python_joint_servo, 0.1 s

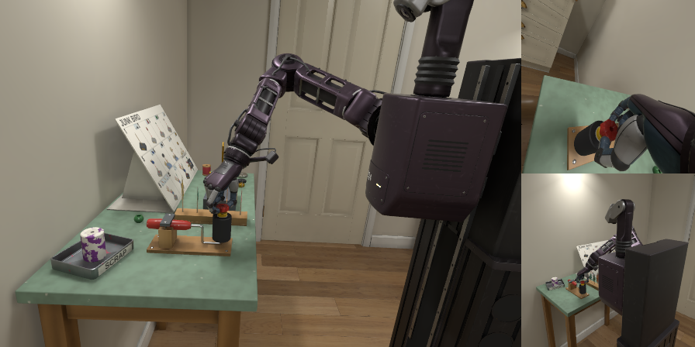R joints 117 37 -134 123 62 -25 50, 439 -40 95, 0 0 -100, 60 80 0, 12, tips 14 22 90, 15 57 92, 5 37 53, -8 34 48, -18 33 44. Torso joints 605. Base. Camera 338 602 400, 3 -95 -30, -100 -5 7
arm.servo_j([2.044, 0.637, -2.342, 2.145, 1.081, -0.443, 0.866])
arm.gripper.move(0.012)
arm.move_thumb(0.014, 0.022, 0.090)
arm.move_index(0.015, 0.057, 0.092)
arm.move_middle(0.005, 0.037, 0.053)
arm.move_ring(-0.008, 0.034, 0.048)
arm.move_little(-0.018, 0.033, 0.044)
torso.move(0.605)
base.move(0.000, 0.000, 0.000)

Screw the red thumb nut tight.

arm.servo_j([1.903, 0.646, -2.136, 2.257, 0.834, -0.935, 1.477])
arm.gripper.move(0.000)
arm.move_thumb(0.014, 0.031, 0.088)
arm.move_index(0.016, 0.046, 0.087)
arm.move_middle(0.005, 0.038, 0.053)
arm.move_little(-0.017, 0.033, 0.043)
